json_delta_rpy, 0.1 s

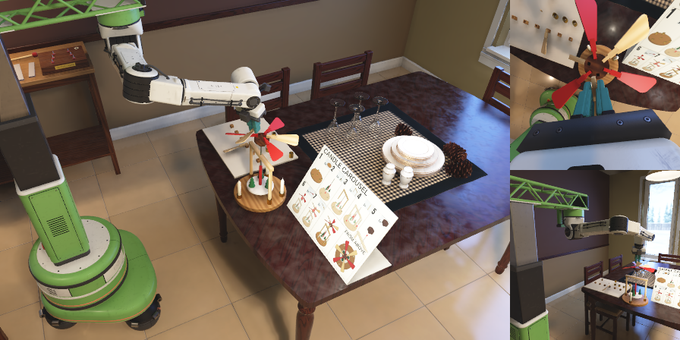R 655 -361 353, 24 13 -96, 46 -89 0, 11. Base. Camera 30 -1498 1264, 37 67 -65, 88 -48 0

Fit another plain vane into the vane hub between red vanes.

{"arm": {"position": {"x": -0.4, "y": -0.5, "z": -7.2}, "grip": 0.00}}
